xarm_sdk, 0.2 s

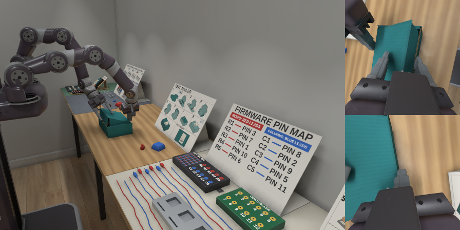R 574 -36 873, 6 47 -88, 100 2 8, 0. L 443 -10 904, 38 -46 -80, -91 -3 -42, 63. Base. Camera 167 -1397 1396, 43 84 -34, 89 -45 1
right.set_servo_cartesian([573.8, -35.5, 873.4, 174.6, -28.1, 93.7])
right.set_gripper_position(0)
left.set_servo_cartesian([442.6, -10.3, 903.9, -152.4, -25.5, -100.8])
left.set_gripper_position(574)
base.move(0.0, 0.0, 0.0)

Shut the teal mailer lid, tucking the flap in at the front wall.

right.set_servo_cartesian([581.8, -40.0, 876.8, 174.6, -28.1, 93.7])
right.set_gripper_position(1)
left.set_servo_cartesian([437.3, -9.6, 896.4, -165.1, -27.2, -95.1])
left.set_gripper_position(597)
base.move(-0.1, 0.1, 0.0)
